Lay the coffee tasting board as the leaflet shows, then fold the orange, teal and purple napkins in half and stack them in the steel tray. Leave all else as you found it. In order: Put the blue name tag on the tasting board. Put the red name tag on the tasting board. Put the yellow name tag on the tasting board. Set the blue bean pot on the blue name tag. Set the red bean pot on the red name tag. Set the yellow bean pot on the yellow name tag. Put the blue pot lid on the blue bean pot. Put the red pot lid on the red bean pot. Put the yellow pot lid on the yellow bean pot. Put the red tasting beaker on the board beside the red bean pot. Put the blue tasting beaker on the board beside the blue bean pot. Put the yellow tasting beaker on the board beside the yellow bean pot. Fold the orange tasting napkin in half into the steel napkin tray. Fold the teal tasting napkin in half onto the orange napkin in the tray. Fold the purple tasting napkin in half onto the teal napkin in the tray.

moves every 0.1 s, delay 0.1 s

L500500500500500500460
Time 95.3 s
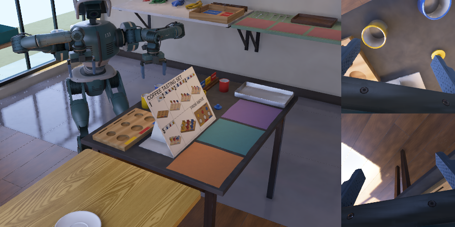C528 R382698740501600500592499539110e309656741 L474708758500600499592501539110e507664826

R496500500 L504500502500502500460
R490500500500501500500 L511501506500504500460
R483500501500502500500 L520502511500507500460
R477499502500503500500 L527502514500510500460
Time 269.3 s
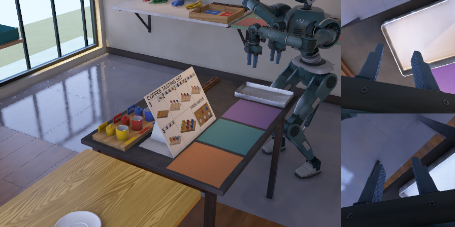C528 R655712826500600500542500409042e621636889 L617712808500600500542500409043e679665767

B490540465
B490540465
B490540464
B489541463
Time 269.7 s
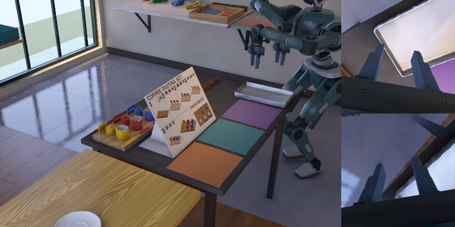C528 R660712819500600500534500406042e633636885 L620712805500600500533500406043e678665757

B489541463
B489542463
B490542463
B490542463
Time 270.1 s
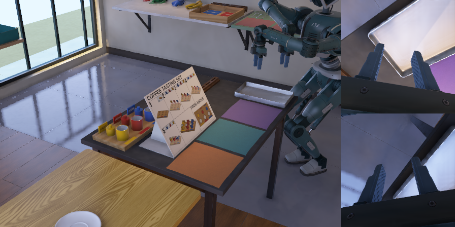C528 R665712812500600500523500403042e646636880 L624712802500600499522499403043e676665748

B489542463
B489542462
B489542462
B490542463
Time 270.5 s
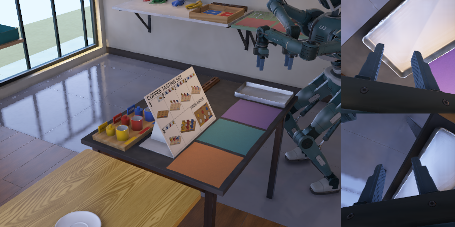C528 R669712803500600500512500401042e657636873 L627712798500600499511499401043e672665739

B490542463
B489542463
B489541463
B489541463
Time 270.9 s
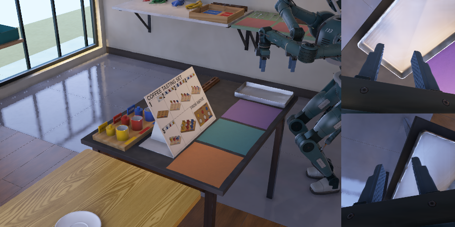C528 R671712794500600500501500400042e668636865 L629712794500600500500500400043e668665730

B490540464
B490540465
B490540465
B490539465
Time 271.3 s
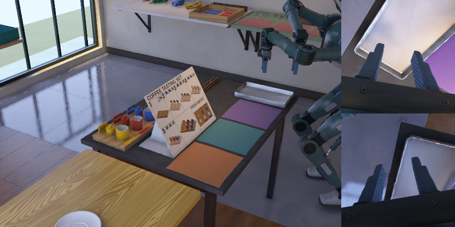C528 R673712785500600500490500401042e678636856 L631712790500600499490499401043e663665722

B490538466
B491537467
B491536468
B491535468
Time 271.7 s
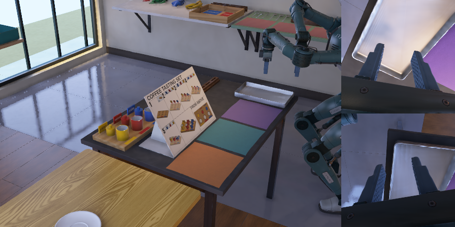C528 R674712776500600500479500402042e686636847 L633712785500600500478500402043e657665715

B491534469
B491534470
B491533471
B492531472
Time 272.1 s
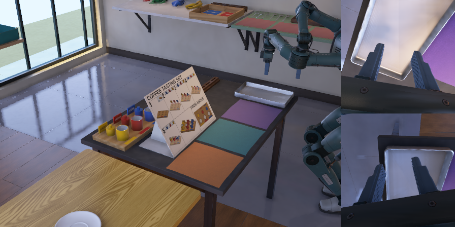C528 R674712768500600500470500405042e692636838 L634712781500600500469499405043e652665709

B492530473
B492529474
B493527476
B493526477
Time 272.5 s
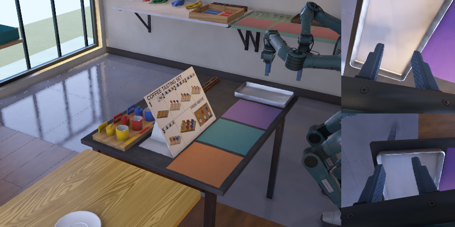C528 R674712762500600500462500407042e697636830 L634712778500600500462500408043e646665704

B493525478
B494524479
B494522480
B495520482
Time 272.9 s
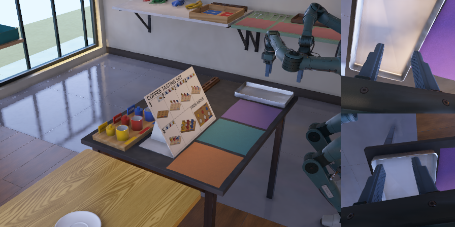C528 R673712756500600500456500410042e701636822 L634712775500600500456500410043e641665700

B495519483
B495517485
B495516486
B496514487
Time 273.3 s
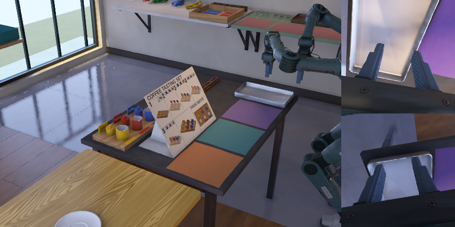C528 R672712752500600500452500412042e703636817 L634712773500600500452500412043e638665698

B497512488
B497511490
B497509492
B498508494
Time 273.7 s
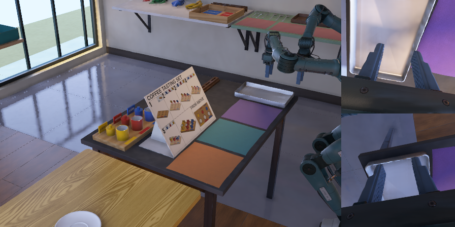C528 R671712750500600500449500414042e705636813 L634712771500600500449500414043e635665697

B499506495
B499504496
B499502497
hold
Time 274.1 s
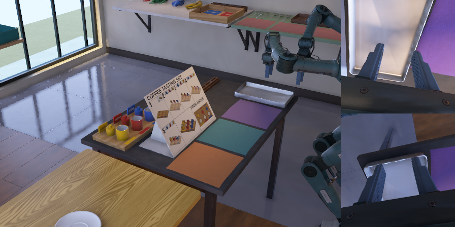C528 R670712749500600500448500415042e705636811 L634712771500600500448500415043e634665696

hold
hold
hold
B500502500
B500505500
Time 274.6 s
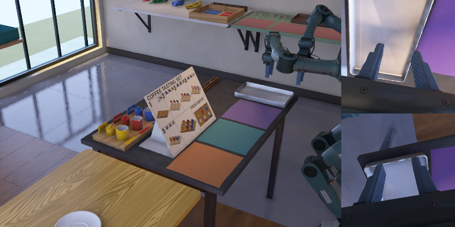C528 R671712749500600500448500415042e705636811 L634712771500600500447500415043e634665696

B501507500
B501508500
B501510500
B501512500
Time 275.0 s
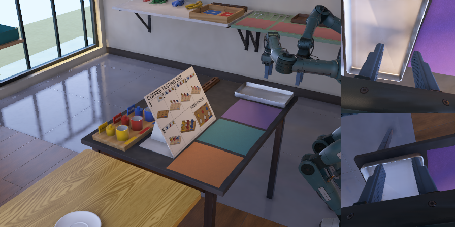C528 R669712746500600500448500415042e704636809 L633712768500600500447500415043e632665694

B502514499
B502515499
B502517500
B502519500
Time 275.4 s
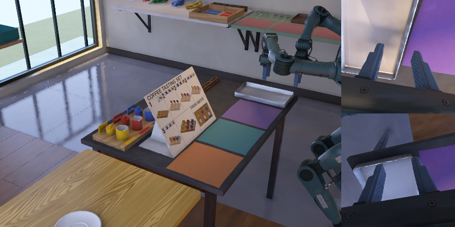C528 R665712742500600500448500415042e700636804 L629712764500600500447500415043e628665689

B502521500
B503523500
B503524500
B503526500
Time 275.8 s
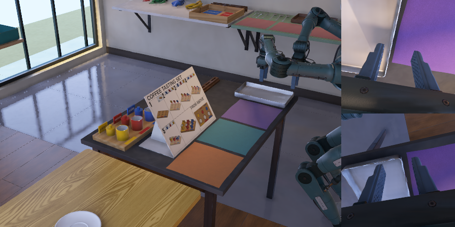C528 R660712735500600500448500415042e695636797 L624712757500600500447499415043e623665682

B503527500
B503529499
B503530499
B504532500
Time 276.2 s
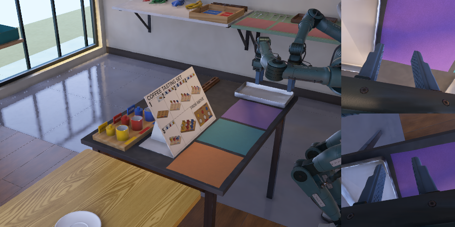C528 R652712725500600500447500415042e688636788 L616712747500600500447500415043e616665673

B504533500
B504534500
B504535499
B504536499
